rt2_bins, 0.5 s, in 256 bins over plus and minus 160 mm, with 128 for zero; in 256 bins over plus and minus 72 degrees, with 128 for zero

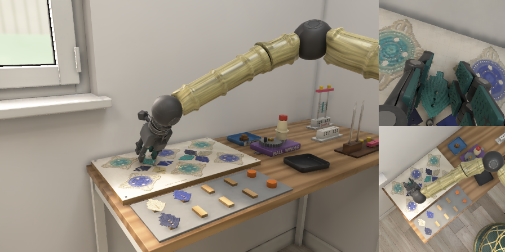R 985 -122 47, 60 -29 -75, -43 -90 1, 35. Base. Camera 388 571 390, 51 -82 -27, -85 -53 0

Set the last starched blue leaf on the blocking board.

0 120 132 139 128 128 128 148 128 128 128
